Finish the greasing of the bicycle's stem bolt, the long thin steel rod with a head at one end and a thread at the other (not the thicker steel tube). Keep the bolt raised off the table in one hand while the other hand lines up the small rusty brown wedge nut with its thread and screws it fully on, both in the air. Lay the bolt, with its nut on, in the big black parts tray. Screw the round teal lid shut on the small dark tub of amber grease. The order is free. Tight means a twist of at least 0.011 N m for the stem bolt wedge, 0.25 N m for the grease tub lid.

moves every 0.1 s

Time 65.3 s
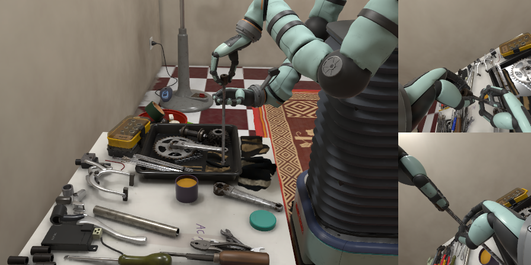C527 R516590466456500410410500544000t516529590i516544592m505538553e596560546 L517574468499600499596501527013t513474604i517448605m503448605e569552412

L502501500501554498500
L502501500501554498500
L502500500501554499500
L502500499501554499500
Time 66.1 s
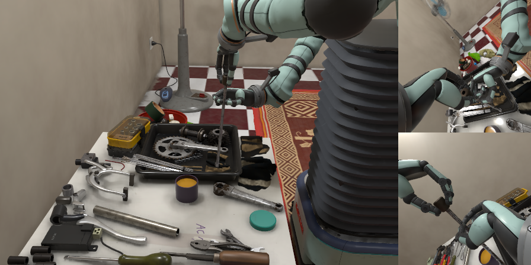C527 R516590466456500410410500544000t515529591i516544592m505538553e596560546 L518574468499600498521498402013t513474605i518448605m503449605e550517380

L499500499501553499500
L500500500501553499500
L501500501501554498500
L501499501501554498500
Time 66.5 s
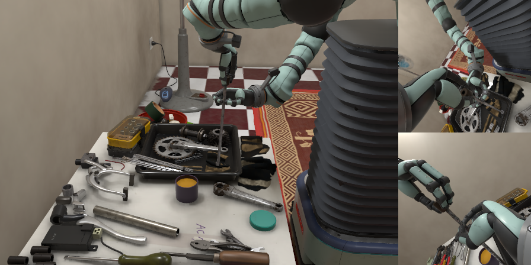C527 R516590466456500410410500544000t515529591i516544592m505538553e596560546 L518574468500600499444499417013t513474605i518448605m503449605e542514389

L501499500500554499500
L501500500500554500500
L501500500500554500500
L501500500499554500500
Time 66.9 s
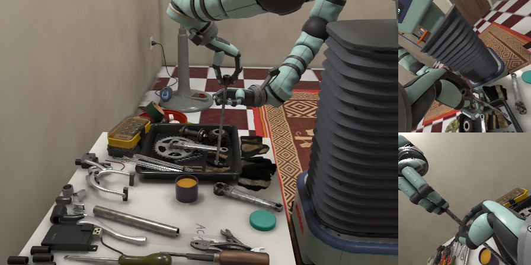C527 R516590466456500410410500544000t515529591i516544592m505538553e596560546 L518574467500600501401500484013t513474605i518448605m503448605e536513408

L500500500499554500500
L500500500499553500500
L500500500499554500500e497489530
L500500500499554500500
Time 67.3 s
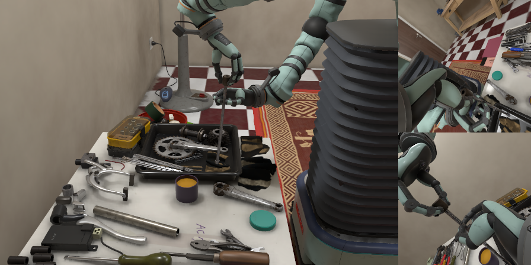C527 R516590466456500410410500544000t515529591i516544592m505538553e596560546 L518574467500600500421500561013t513474605i518448605m503448605e533510422

L500500500500553500500
L500500500500554500500t499484494e498492507
L500500500499554500500e496488503
L500500500499547500500e498494497
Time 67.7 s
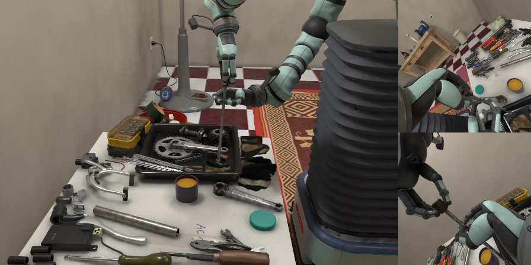C527 R516590466456500410410500544000t516529591i516544592m505538553e596560546 L518574467500600500489500599013t513474604i518448605m503448605e533507426

L500500501500538500500e499498493
L501500500500523500500
hold
L500500500500501500500
